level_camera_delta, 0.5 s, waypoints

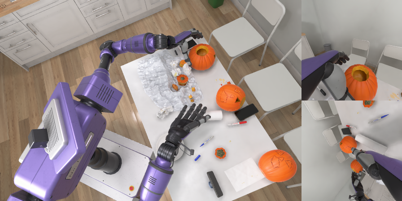R 60 1157 481, 31 -44 84, 37 87 32, 52, tips 97 182 130, 47 251 170, 8 268 179, -31 254 170, -70 215 149. L 110 1336 961, 54 82 -21, -38 1 -93, 168, tips 27 44 201, 37 -206 201, 7 -207 202, -22 -208 196, -49 -204 162. Camera 1489, -16 91 40, 99 17 0

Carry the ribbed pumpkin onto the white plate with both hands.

R500500500501500500501t500500500r500500500l500500500 L532557486501501500500t500500500i500499499r500501500l500500500
